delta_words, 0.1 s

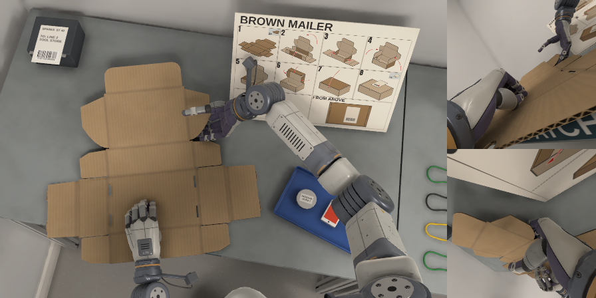R -94 1172 497, -98 16 -9, 15 99 8, 80, tips 15 -1 124, 21 94 125, 4 95 125, -13 97 122, -27 96 107. L -197 1237 283, -10 56 82, 6 83 -56, 0, tips 13 -52 120, 20 -54 126, 2 -53 126, -13 -50 122, -28 -52 109. Camera 1245, -1 94 33, 100 1 0

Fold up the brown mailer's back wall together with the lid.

R left 1 away 1 tipaway 0 close 1t500499500i499499500m500499500r500495500l499500500 L left 2 down 11 tipnear 1t504493497i500515495m502508497r501504498l500503500
